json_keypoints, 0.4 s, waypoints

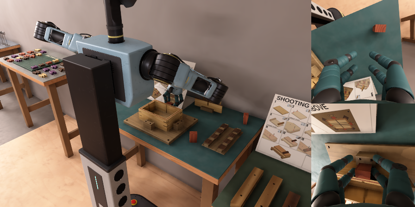R 404 -2 81, -6 23 -97, -1 -97 -23, 43, tips 19 -30 131, 19 30 131, -19 26 133, -19 -23 133. L 263 418 149, 0 0 -100, 33 94 0, 26, tips 19 21 131, 19 -21 131, -19 -21 131, -19 21 131. Base. Camera -586 -770 781, 65 58 -49, 65 -76 -4
{"right": {"points": [411.4, -30.4, 197.7, 404.2, 28.5, 88.6, 403.5, -33.2, 73.8], "thumb": [18.6, -30.0, 131.2], "index": [18.6, 29.7, 131.1], "middle": [-18.6, 26.0, 133.0], "ring": [-18.6, -23.1, 133.0]}, "left": {"points": [263.2, 418.2, 269.2, 270.3, 439.8, 149.2, 254.9, 396.3, 149.3], "thumb": [18.6, 21.0, 131.0], "index": [18.6, -21.4, 131.2], "middle": [-18.6, -20.8, 131.0], "ring": [-18.6, 21.3, 131.0]}, "base": [0.0, 0.0, 0.000]}

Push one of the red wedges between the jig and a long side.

{"right": {"points": [410.6, -28.3, 226.8, 403.8, 32.2, 117.7, 403.2, -35.5, 102.3], "thumb": [18.6, -34.0, 131.2], "index": [18.6, 33.7, 131.1], "middle": [-18.6, 29.5, 133.2], "ring": [-18.6, -26.6, 133.2]}, "left": {"points": [262.2, 417.6, 270.0, 269.9, 439.9, 150.0, 254.9, 395.5, 150.0], "thumb": [18.6, 21.8, 131.0], "index": [18.6, -21.3, 131.4], "middle": [-18.6, -20.9, 131.0], "ring": [-18.6, 21.3, 131.2]}, "base": [0.0, -0.9, 0.000]}
